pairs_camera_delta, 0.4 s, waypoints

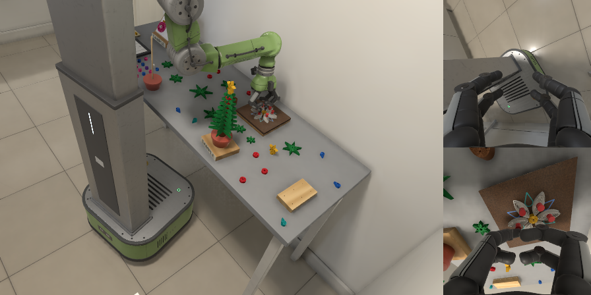R 149 -151 1252, -6 79 62, 90 -23 38, 0, tips 0 1 146, 18 11 108, -18 11 108, -18 -11 108. L -591 -134 1431, -12 92 37, -30 -39 87, 50, tips 18 33 147, 18 -33 147, -18 -33 147, -18 33 147. Base. Camera 1630, 13 -67 -73

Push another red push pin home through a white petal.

R: position x=-4 y=+5 z=+5 thumb thumb_x=+0 thumb_y=-2 thumb_z=+1 index index_x=+0 index_y=+0 index_z=+0 middle middle_x=+0 middle_y=+0 middle_z=+0 ring ring_x=+0 ring_y=+0 ring_z=+0 | L: position x=+0 y=+0 z=+0 grip=+1 thumb thumb_x=+0 thumb_y=+0 thumb_z=+0 index index_x=+0 index_y=+0 index_z=+0 middle middle_x=+0 middle_y=+0 middle_z=+0 ring ring_x=+0 ring_y=+0 ring_z=+0 | base forward=+0 left=+0 turn_left=+0.0
